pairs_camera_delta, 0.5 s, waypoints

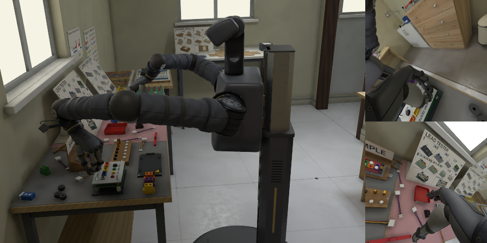R -202 -87 1651, 4 94 35, -91 -11 39, 96, tips 15 -12 123, 21 106 124, 4 106 125, -13 107 122, -28 104 102. L -313 161 1201, 4 93 36, -87 -14 48, 16, tips 14 -31 124, 24 -63 125, 6 -61 125, -10 -43 56, -22 -42 51. Base. Camera 659, -4 -94 -35

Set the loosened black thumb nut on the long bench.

R: position x=+0 y=+0 z=+0 rotation rx=+0.1 ry=-0.2 rz=-0.5 | L: position x=-40 y=+3 z=-4 rotation rx=+1.9 ry=+57.0 rz=+22.1 grip=-15 thumb thumb_x=+1 thumb_y=-11 thumb_z=-3 index index_x=-1 index_y=+6 index_z=-2 middle middle_x=+0 middle_y=+3 middle_z=-1 ring ring_x=+0 ring_y=+0 ring_z=+0 little little_x=+0 little_y=+0 little_z=+0 | base forward=+0 left=+0 turn_left=+0.0
